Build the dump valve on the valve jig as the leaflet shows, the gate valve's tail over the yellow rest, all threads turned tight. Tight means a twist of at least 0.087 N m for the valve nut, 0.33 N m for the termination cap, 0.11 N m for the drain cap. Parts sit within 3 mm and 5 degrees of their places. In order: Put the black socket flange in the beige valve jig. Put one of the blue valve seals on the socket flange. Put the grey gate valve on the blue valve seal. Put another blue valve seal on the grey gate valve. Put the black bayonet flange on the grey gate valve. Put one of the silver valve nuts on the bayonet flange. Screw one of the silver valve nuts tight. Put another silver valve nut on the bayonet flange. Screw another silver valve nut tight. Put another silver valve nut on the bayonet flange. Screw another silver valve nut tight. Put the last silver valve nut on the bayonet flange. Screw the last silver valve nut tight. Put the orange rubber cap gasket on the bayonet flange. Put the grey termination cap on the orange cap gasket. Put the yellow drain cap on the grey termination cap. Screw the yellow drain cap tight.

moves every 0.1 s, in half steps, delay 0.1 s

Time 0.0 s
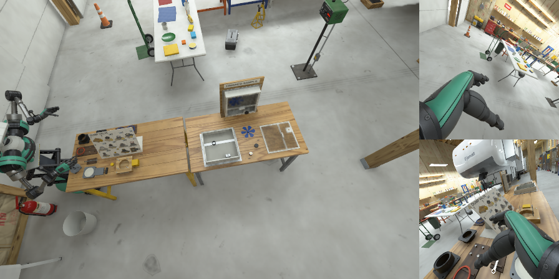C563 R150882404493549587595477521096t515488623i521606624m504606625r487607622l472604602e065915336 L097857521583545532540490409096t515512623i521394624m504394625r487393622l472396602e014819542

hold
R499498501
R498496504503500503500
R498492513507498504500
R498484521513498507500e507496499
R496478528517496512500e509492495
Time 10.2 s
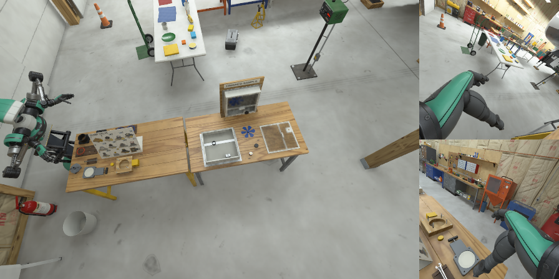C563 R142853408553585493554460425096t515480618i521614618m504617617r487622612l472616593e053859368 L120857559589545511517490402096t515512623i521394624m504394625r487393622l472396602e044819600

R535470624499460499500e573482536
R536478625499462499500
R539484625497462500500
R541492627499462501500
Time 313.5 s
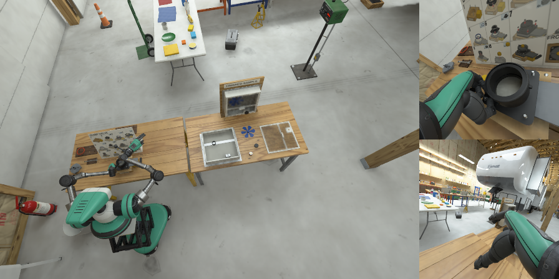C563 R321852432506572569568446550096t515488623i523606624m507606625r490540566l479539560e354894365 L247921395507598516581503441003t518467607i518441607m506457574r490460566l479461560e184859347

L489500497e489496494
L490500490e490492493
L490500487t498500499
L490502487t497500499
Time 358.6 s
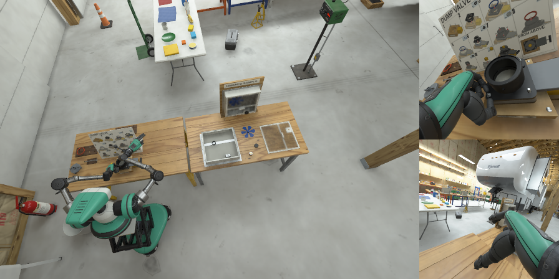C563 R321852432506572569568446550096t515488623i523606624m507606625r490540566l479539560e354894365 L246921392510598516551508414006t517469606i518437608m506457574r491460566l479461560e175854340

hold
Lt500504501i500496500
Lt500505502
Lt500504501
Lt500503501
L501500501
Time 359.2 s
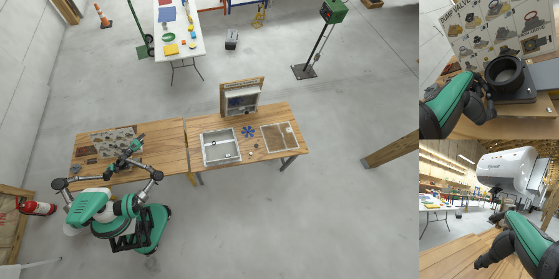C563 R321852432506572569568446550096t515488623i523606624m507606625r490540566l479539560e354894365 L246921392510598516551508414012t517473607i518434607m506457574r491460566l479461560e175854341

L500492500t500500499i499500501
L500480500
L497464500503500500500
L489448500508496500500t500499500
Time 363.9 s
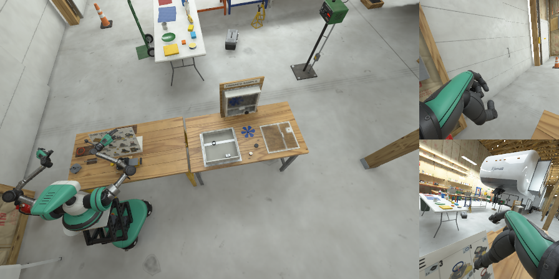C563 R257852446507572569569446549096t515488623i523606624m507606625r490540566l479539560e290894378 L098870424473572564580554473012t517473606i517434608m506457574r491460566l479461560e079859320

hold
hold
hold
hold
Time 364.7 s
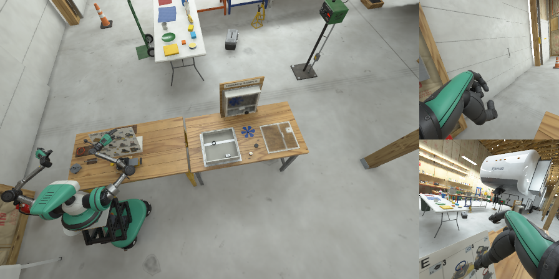C563 R256852447507572569569446549096t515488623i523606624m507606625r490540566l479539560e288894379 L097870424473572564580554474012t517473606i517434608m506457574r491460566l479461560e077859320

hold
hold
Ri499500500m499495500
Ri497500500m498472496
Ri494500499m498447477
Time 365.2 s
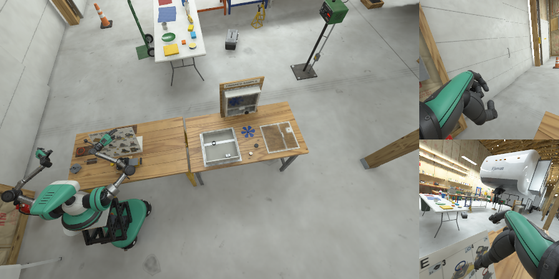C563 R256852447507572569569446549096t515488623i522606624m506598625r490540566l479539560e288894379 L098870424473572564580554474012t517473606i517434608m506457574r491460566l479461560e077859320

Ri493500499m500446460
Rm502467455
Rm502488470
Rm500499488
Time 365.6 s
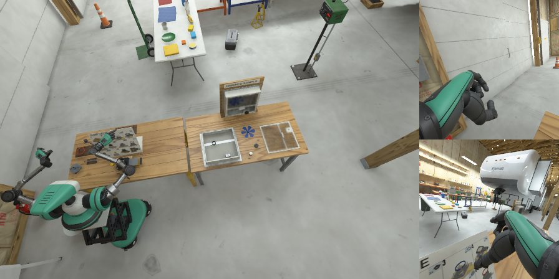C563 R256852447507572569569446549071t515488623i515602625m506544578r490540566l479539560e288894379 L098870424473572564580554474012t517473606i517434608m506457574r491460566l479461560e077859320

Rm500499496
hold
hold
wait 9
R486492497t500508502i500498501
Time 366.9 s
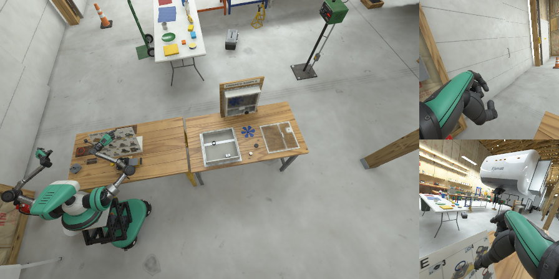C563 R256852447507572569569446549070t515488623i515602625m506543574r490540566l479539560e288894379 L098870424473572564580554474012t517473606i517434608m506457574r491460566l479461560e077859320

R473486495t500514501i500492500
R455478493503500500500t500515500i500489500
R442472491506500500500t500513495i500490496e484450512
R438468490t500511489i500490489e510404496
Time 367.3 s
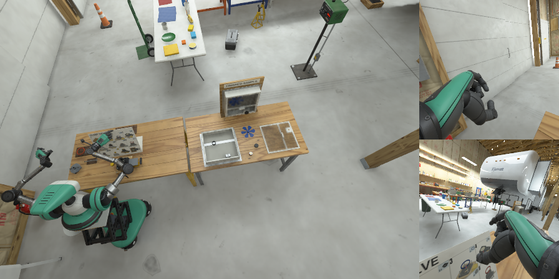C563 R248848445507571570569446548048t516504623i515590625m506543574r490540566l479539560e284889382 L098870424473572564580554474012t517473606i517434608m506457574r491460566l479461560e077859320

R431466488504502502500t500512484i500488483e520370481
R418462487507504504500t501510487i501489486e496358479
R401458483510504504500t501512492i501490492e465368481
R384458483513504505500t501510497i501490498e434376483
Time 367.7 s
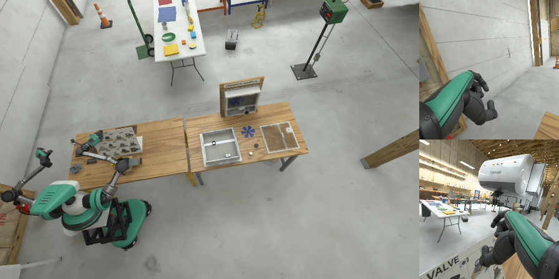C563 R231840443508567574571444543027t517518607i516576608m506543574r490540566l479539560e282862378 L098870423473572564580554474012t517473606i517434608m506457574r491460566l479461560e077859320

R372462484515504505500t500506499i500495500e413388481
R366470484518504505500t500501500i501495500e392406482
R365484482515504505500i501497500e383430482
R365500485511500506500t500499500e382446477
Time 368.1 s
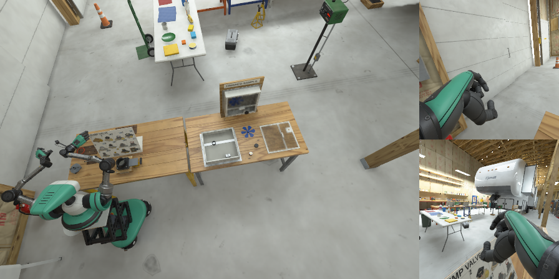C563 R207835441509559580573442535018t517523607i517569608m506543574r490540566l479539560e267846376 L098870424473572564580554474012t517473606i517434608m506457574r491460566l479461560e077859320

R369518490503494506500t500503500i500498500e391474485
R378540494490484504500t500502500e411504499
R391564499477476502500t500503499i500496499m500500499r500500499l500500499e433524511
R411586505467470501500t501502500i500499500m500501500r500500499l501500500e463534519
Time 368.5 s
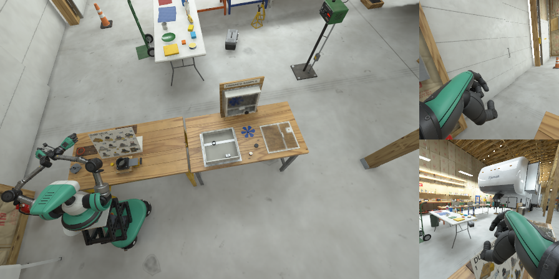C563 R180840439503561579573445540015t517525607i517567608m506543574r490540566l479539560e245840373 L097870424473572564580554474012t517473606i517434608m506457574r491460566l479461560e077859320

R429602510459466500500t500502499i500498499m500500499l501500500e485540525
R447616511452462499500t501501500i500502500m500500501r500500501l500500501e505546531
R463624513449464496500t500501500e513554534
R480630516451466495500e522558534
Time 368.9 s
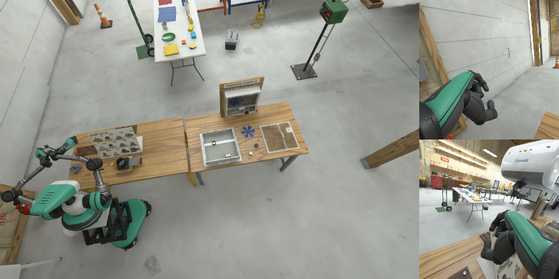C563 R165866440486584552557464574013t518527606i518566607m506543574r490540566l479539560e240850379 L098870424473572564580554474012t517473606i517434608m506457574r491460566l479461560e077859320

R491634517453472495500e523558530
R501638516459476498500e525564529
R507636516465482498500e522564526
R514638514472486496500e523576525
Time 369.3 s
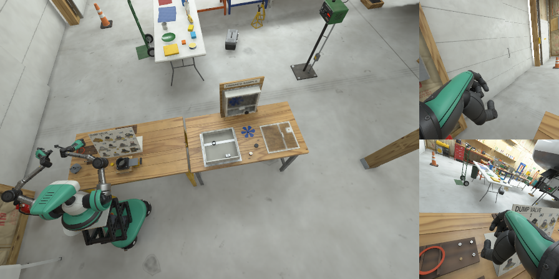C563 R164895442483596522542487590013t517528606i518567607m506543575r490540567l479539560e244863385 L098870424473572564580554474012t517473606i517434608m506457574r491460566l479461560e077859320

R517630512479488498500e522572520
R517620509484492498500e522556512
R517600509489494497500
R511568506493496498500
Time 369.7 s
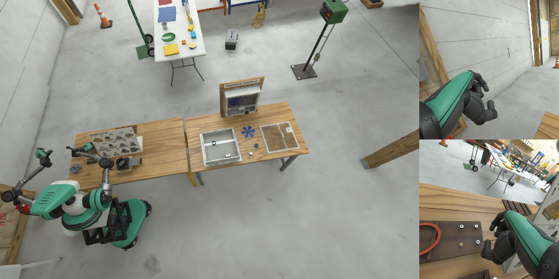C563 R167918444483598509536498593013t517528606i518567607m506543575r490540567l479539560e247874388 L098870424473572564580554474012t517473606i517434608m506457574r491460566l479461560e077859320

R507542504
R504518502
hold
hold
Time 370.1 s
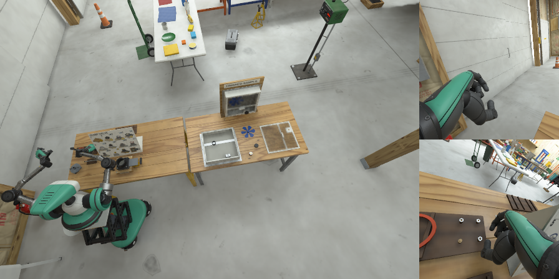C563 R168926445484598507535499594013t517528606i518567607m506543575r490540567l479539560e248879389 L098870424473572564580554474012t517473606i517434608m506457574r491460566l479461560e077859320

hold
R496502498
R492506500497500500500
R489514500
R489520500
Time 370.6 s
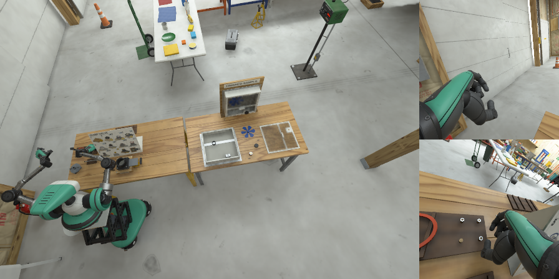C563 R167927445484599506535501594013t517528606i518567607m506543575r490540567l479539560e247879389 L098870424473572564580554474012t517473606i517434608m506457574r491460566l479461560e077859320

R490524498500498500500
R493526498
R497524500
R500520500
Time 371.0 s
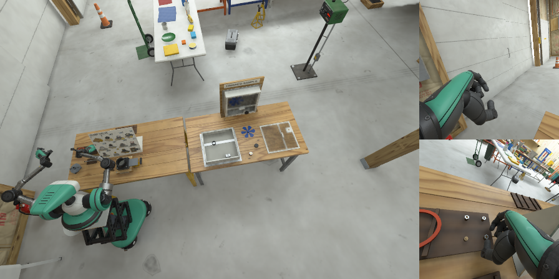C563 R165932444484599505534501594013t517528606i518567607m506543575r490540567l479539560e245882389 L098870424473572564580554474012t517473606i517434608m506457574r491460566l479461560e077859320

R500514500
R500508500
R500504500
hold
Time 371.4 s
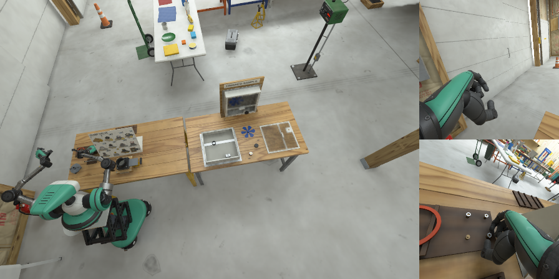C563 R165935445484599505534501594013t517528606i518567607m506543575r490540567l479539560e245883389 L098870424473572564580554474012t517473606i517434608m506457574r491460566l479461560e077859320

hold
hold
Rt500505500i500495500
hold
hold
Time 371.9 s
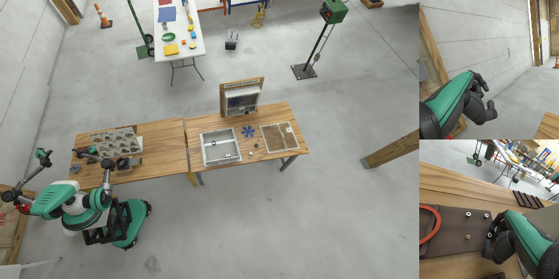C563 R165935445484599505534501594010t517530606i518565608m506543574r490540567l479539560e245883389 L098870424473572564580554474012t517473606i517434608m506457574r491460566l479461560e077859320

Ri500495500
Rt500501500i500495500
Rt500501500i501495500
Rt500502500i501495500
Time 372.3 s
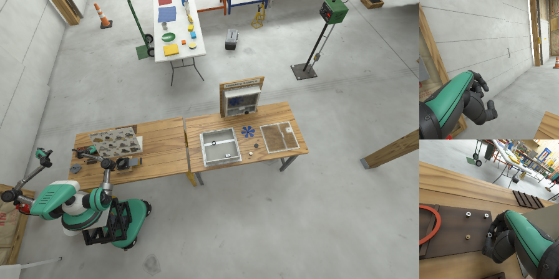C563 R165935445484599505534501594004t517533606i518559608m506543574r490540567l479539560e245883389 L098870424473572564580554474012t517473606i517434608m506457574r491460566l479461560e077859320

Rt500503500i501495500
Rt500504500i500495500
Rt500501499i500499499m500500499r500500499l500500499
Rt501503497i501497497m500500497r500500497l500500498
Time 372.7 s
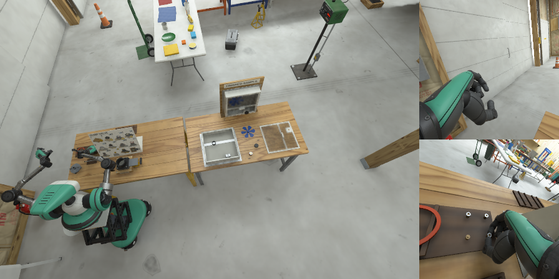C563 R165935445484599505534501594000t517534607i518556609m506543574r490540566l479539560e245883389 L098870424473572564580554474012t517473606i517434608m506457574r491460566l479461560e077859320

Rt501505496i501495496l501500497
Rm500500497r500500497
Rt501506498i501494497m500500497r500500497l501501497
Rm500500497r500500497
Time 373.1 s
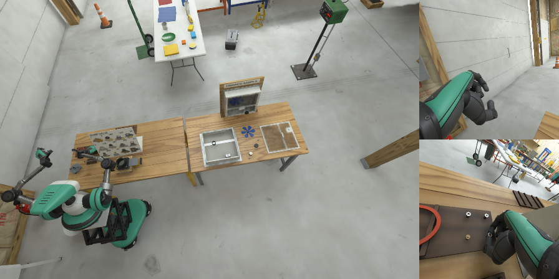C563 R165935445484599505534501594000t518535605i519555607m506543571r490540563l479539557e245883389 L098870424473572564580554474012t517473606i517434608m506457574r491460566l479461560e077859320

Rm500500497r500500497l501500498
Rm500500497r500500497l500500498
R499494499
R499486499m500500497r500501497l500500498
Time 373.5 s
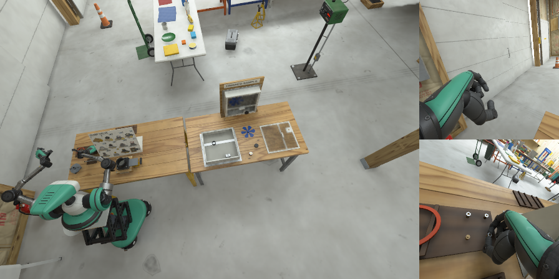C563 R165935445484599505534501594000t518535606i519555607m506544567r490540560l479540554e245883389 L098870424473572564580554474012t517473606i517434608m506457574r491460566l479461560e077859320

R496466496
R492444491500498500500m500500497l500501498e497470497
R486418488500496500500e493456496
R485394484500492500500m500501498r499501499e492450494
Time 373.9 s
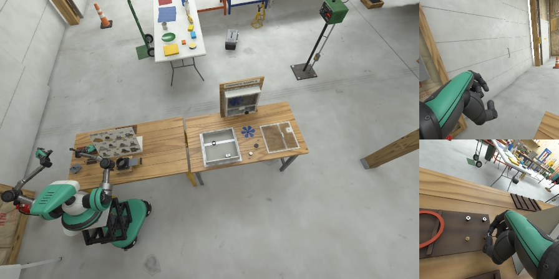C563 R163924443484599505533501594000t518535606i519555607m506544564r490541557l479541552e244878388 L098870424473572564580554474012t517473606i517434608m506457574r491460566l479461560e077859320

R486380480500490500500e497448491
R494374476500486500500e502444490
R508376470500478500500m500501500r500501499l500501499e521450491
R525378468500472500500e543454490
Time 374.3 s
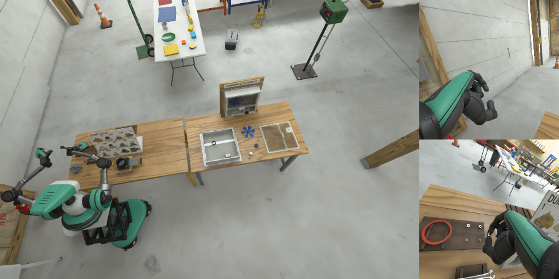C563 R162899438483599503523500597000t518535606i519555607m506545563r490542557l478541551e246867387 L097870424473572564580554474012t517473606i517434608m506457574r491460566l479461560e077859320

R548386466500466500500e565462490
R566400462500460500500e584472489
R586418463499454501500e601492487
R600434463499450501500e612504482
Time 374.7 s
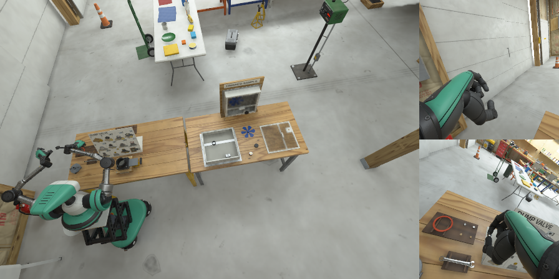C563 R175878430483598499495500600000t518535606i519555607m506545563r490542556l478542551e262861384 L097870424473572564580554474012t517473606i517434608m506457574r491460566l479461560e077859320

R613460465499450499500e618520476
R621476468499450499500e620532466
R627496471499450499500e616544459
R628514475499452501500e612550449
